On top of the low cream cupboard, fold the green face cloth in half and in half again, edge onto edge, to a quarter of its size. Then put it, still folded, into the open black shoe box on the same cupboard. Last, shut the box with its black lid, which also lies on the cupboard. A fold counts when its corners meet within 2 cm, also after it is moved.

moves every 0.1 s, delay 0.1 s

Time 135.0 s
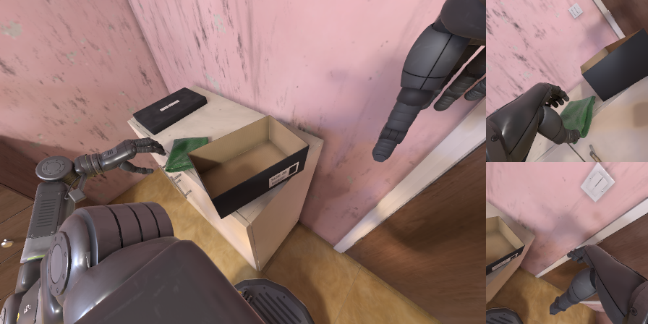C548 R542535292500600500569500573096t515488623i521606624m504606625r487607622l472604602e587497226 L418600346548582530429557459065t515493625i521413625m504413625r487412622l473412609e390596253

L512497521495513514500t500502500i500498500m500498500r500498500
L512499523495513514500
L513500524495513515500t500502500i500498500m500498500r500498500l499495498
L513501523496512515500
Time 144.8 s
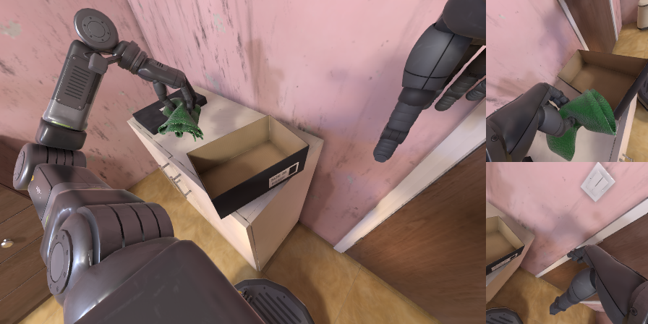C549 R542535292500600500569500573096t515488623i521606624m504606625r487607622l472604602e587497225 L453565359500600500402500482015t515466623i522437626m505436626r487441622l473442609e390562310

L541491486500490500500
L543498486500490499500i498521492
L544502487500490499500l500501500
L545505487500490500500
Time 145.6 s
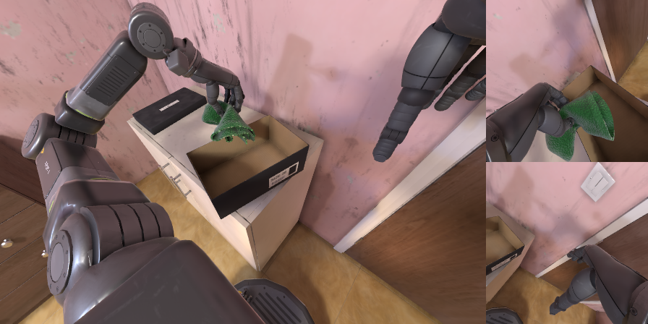C549 R542535292500600500569500573096t515488623i521606624m504606625r487607622l472604602e587497225 L488566349500600500410500457015t513467624i521438626m504437625r487442622l473443609e398552322

L534503490500492500500
L525502492500494499500
L516501495501496499500
L508500497
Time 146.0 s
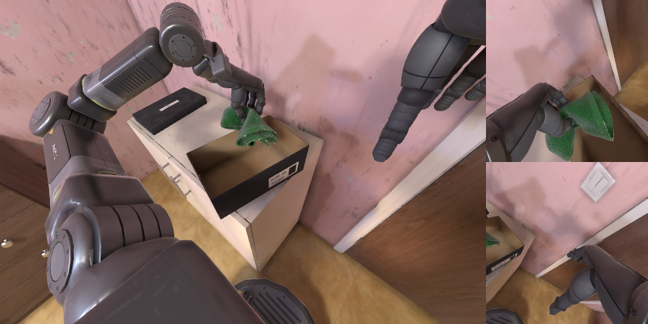C549 R542535292500600500569500573096t515488623i521606624m504606625r487607622l472604602e587497225 L498568346500600500414500450015t512467624i521438626m504437625r487442622l473443609e404546327

hold
hold
hold
hold
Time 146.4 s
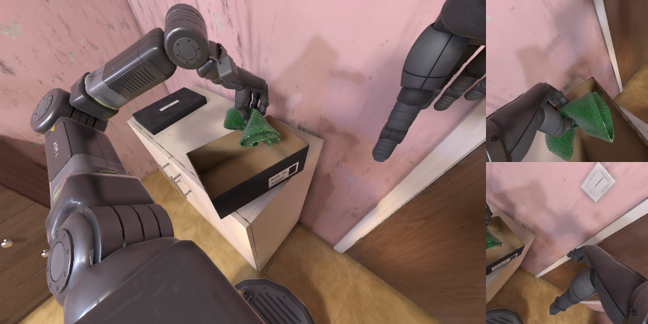C549 R541535292500600500569500573096t515488623i521606624m504606625r487607622l472604602e587497225 L499568346500600500414500449015t512467624i521438626m504437625r487442622l473443609e405546328

hold
hold
L503504501500499499500
L507511503501499498500
L511522506503499496500
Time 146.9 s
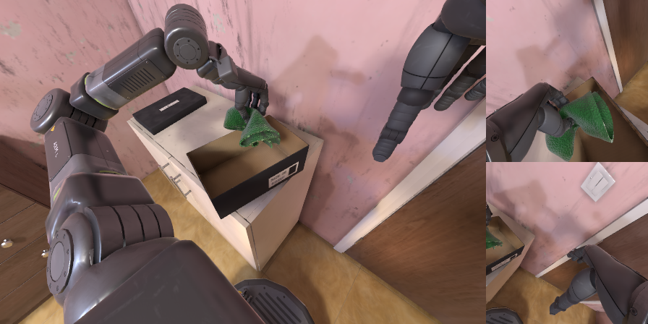C549 R542535292500600500569500573096t515488623i521606624m504606625r487607622l472604602e587497225 L500569347501600500414501449015t512467624i521438626m504437625r487442622l473443609e405546328

L514529508504500495500
L516533509504500494500
L517534509503500494500
L514533506503500495500
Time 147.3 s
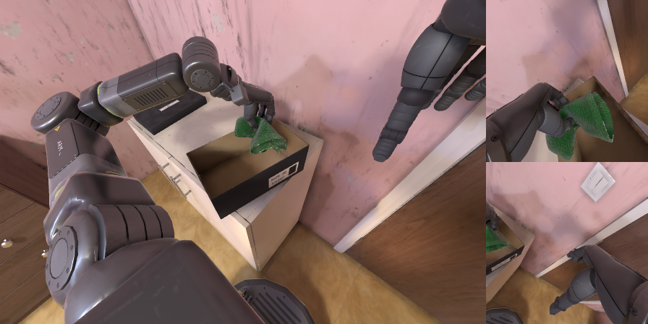C549 R542535292500600500569500573096t515488623i521606624m504606625r487607622l472604602e587497225 L506581351507600505414509449015t512466624i520438626m504437625r487442622l473443609e405548328

L510532504503499496500m500512495
L505530502
L501529500e499501501
L497524498499500501500e499500500
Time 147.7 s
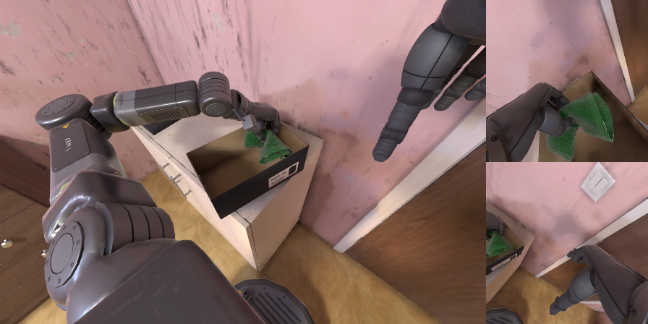C549 R542535292500600500569500573096t515488623i521606624m504606625r487607622l472604602e587497225 L510595353511599507415513449014t512466624i520437626m504436626r487442622l473443609e405549328

L494519495498500502500e498501499
L490515493498500504500
L487511491497500505500
L486508490496500507500
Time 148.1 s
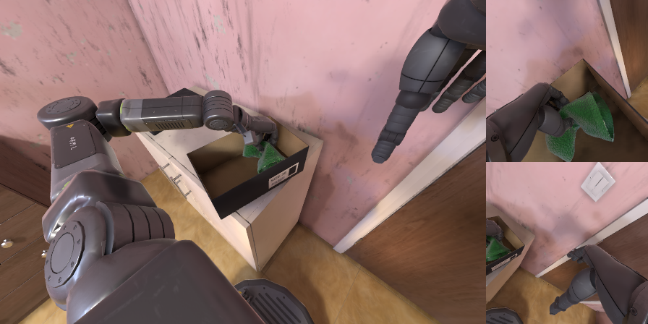C548 R542536292500600500569500573096t515488623i521606624m504606625r487607622l472604602e587497225 L507604351507600504414508449014t512466624i520438626m504437625r487442622l473443609e404550328

L485507490495499509500
L485506490494499511500t507466484
L485505490493500512500i500520492r501505498
L486505490493500512500
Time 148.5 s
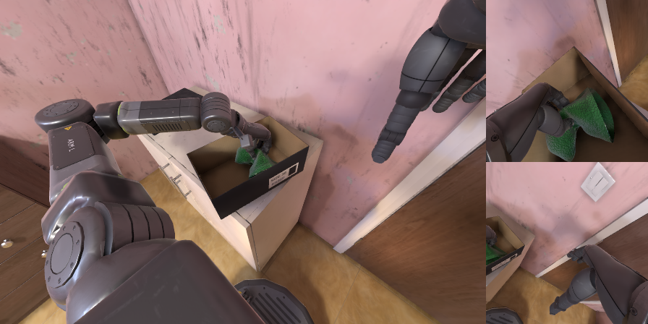C548 R542536292500600500569500573096t515488623i521606624m504606625r487607622l472604602e587497225 L500607347495600497414494449014t512467624i520439625m504438625r487443622l473443609e404550328

L486505491493500512500
L487505491493500511500
L489506492495500509500t506464484l500501500
L492507494
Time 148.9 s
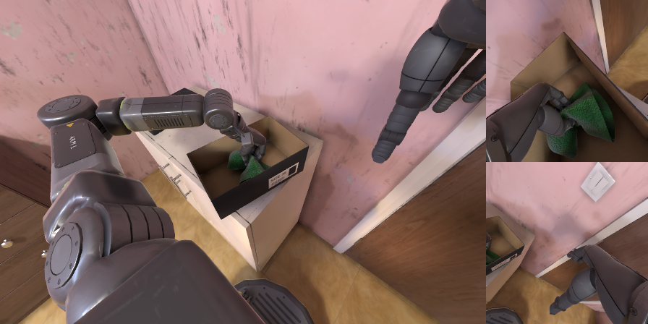C548 R542536292500600500569500573096t515488623i521606624m504606625r487607622l472604602e587497225 L494609344479597487416476451014t514468624i522440625m504439625r487443621l473443609e406549329

L494507495501500500500m500511497
L496506496504500494500t506463483
L498506497505500491500i498519493
L498505498505500491500l500501500e482517482
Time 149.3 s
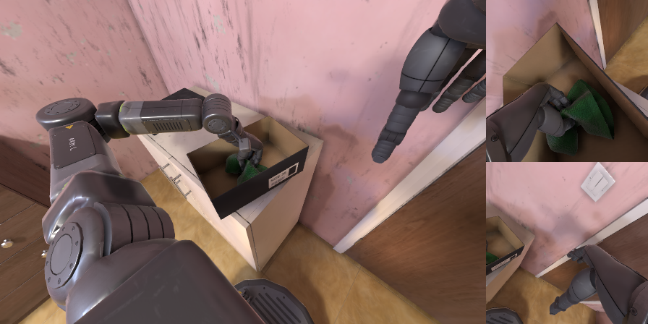C548 R542536292500600500569500573096t515488623i521606624m504606625r487607622l472604602e587497225 L492612342482598490416479450014t514468625i522440625m504439625r487443621l473444609e402552325

L499504499505500492500m501511496e486516484
L500503499t506462482i497519492e491512490
Ll500501500
Li497520492m500512495
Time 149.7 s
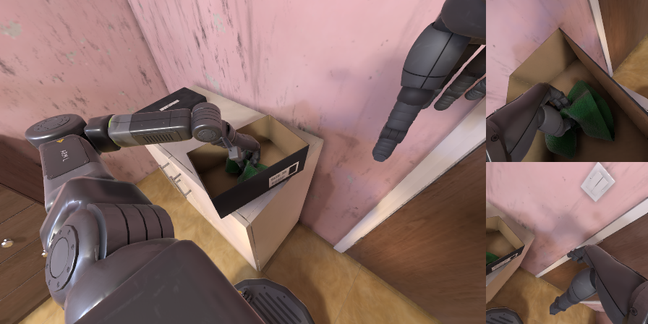C549 R541535292500600500569500573096t515488623i521606624m504606625r487607622l472604602e587497225 L492612342491599495414490450013t514468624i522440626m505439626r487443621l473444609e398556322

Lt506462483
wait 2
L500503500500499500500
hold
L499502499500500499500t505469487i501516494m501509496r501502499l500498500
L497501499501500499500t504484495i501508497m500505498r500499500l500495500
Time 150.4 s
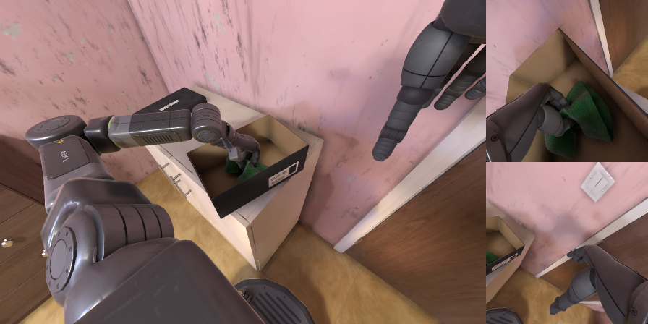C549 R541535292500600500569500573096t515488623i521606624m504606625r487607622l472604602e587497226 L492612342492600495414490449013t513468625i520440626m504439626r487443621l473445609e397556321

L496500498501500498500t502501499i501496499m500496499r500491500l500489500
L496500497501500498500t502499499i500500499m500501499r500496500l500494500
L495501496501500498500t502503499i500496499m500496499r500492500l500492500
L495501496502500498500t501500500i500499500m500499500l500496500
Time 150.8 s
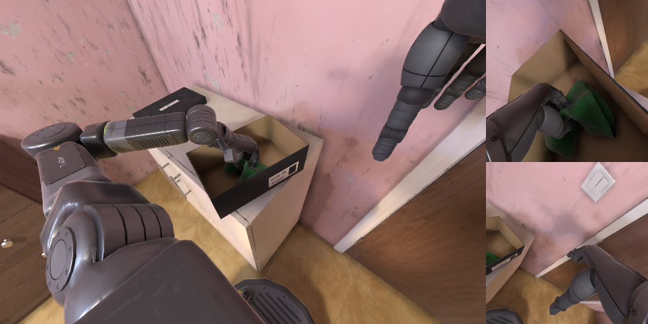C549 R541535292500600500569500573096t515488623i521606624m504606625r487607622l472604602e587497225 L490612341494600497414493449022t514472624i521435625m504435626r487437622l473436609e395559318

L496501496t501506499i500493499m500493499r500489500l500491500
L496501497501499498500t501503500i500496500m500496500r500494500l500496500
L496501497501499498500t501508499i501491499m500491499r500493500l500492500
L495501497501500498500i501494501r500499500l500496500
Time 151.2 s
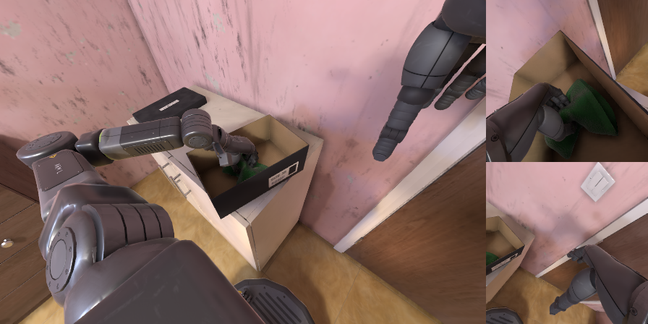C549 R541535292500600500569500573096t515488623i521606624m504606625r487607622l472604602e587497225 L489612340498600499414497449034t516478624i521429625m504429625r487427622l473428609e392562314

L496500496501500498500t500511499i501489500m501489499r500494500l500491500
L496500497501500498500t499504500r500497500l500495500
L496500497501500498500t499506501i500488500m501488500r500491500l500491500
L496500497501500498500t500502501l500495500
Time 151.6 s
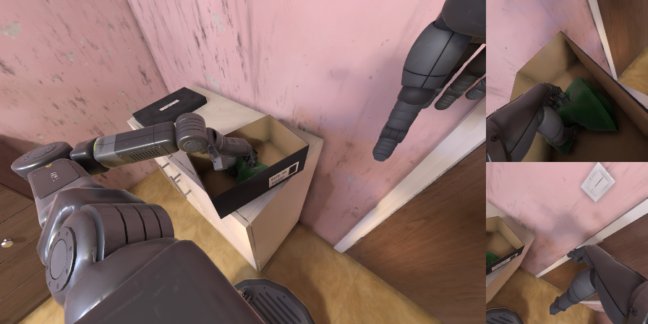C549 R541535292500600500569500573096t515488623i521606624m504606625r487607622l472604602e587497225 L487612339501600500414501449053t515486624i522418625m505417624r487421622l473420610e390565309

L497500497501500499500t500506500i499488499m500489500r500488499l500494500
L498500497t500503500i499494499m499494500r500492499
L498500497t500507500i500492499m499493500r500492500l501496500
L498500498i500496500m499498501r500499500
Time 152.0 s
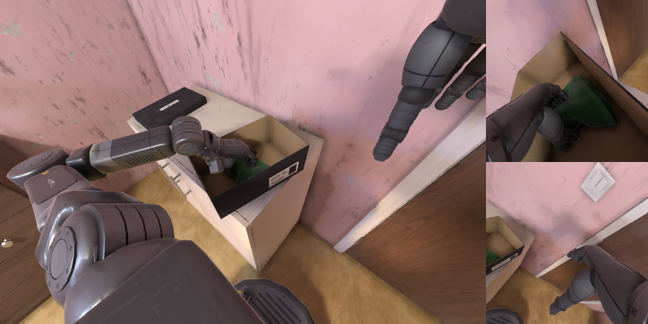C549 R541535292500600500569500573096t515488623i521606624m504606625r487607622l472604602e587497225 L486612338502600501414502449069t515491624i521407624m504407624r487410621l473413610e388567307

L498499499i500498500m500503501l500498500
Li500501501m500505501r500502500l499498499
Li500503501m500506501
Li500504501m500505501
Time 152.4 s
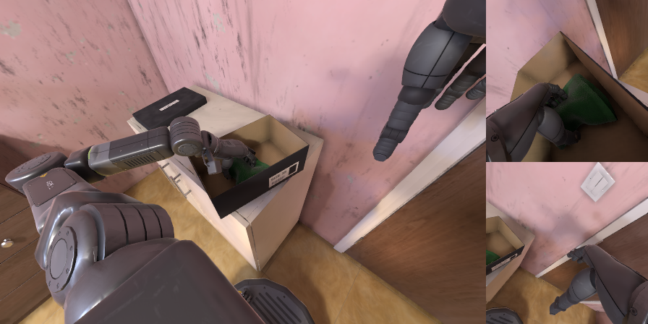C549 R541535292500600500569500573096t515488623i521606624m504606625r487607622l472604602e587497225 L485612338502600501414502449072t515495624i521406625m504409625r487411621l473412610e388567306

Li500504500
Li500504500m500504500
hold
Li501503500
hold
Li501502501m500501499
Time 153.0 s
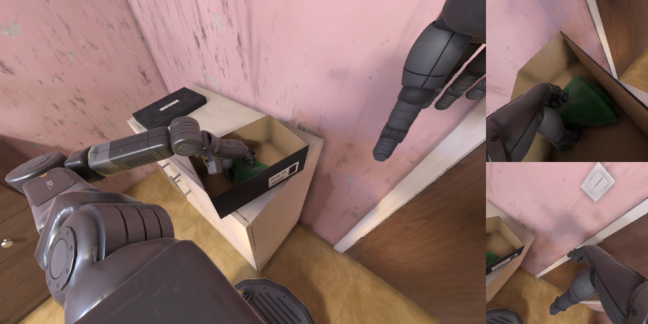C549 R541535292500600500569500573096t515488623i521606624m504606625r487607622l472604602e587497225 L485612338502600501414502449068t515495624i521411625m504413626r487411621l473413610e388567306

Lm500500499
hold
L501497499i500501500m500499500
L501494499
L501489499
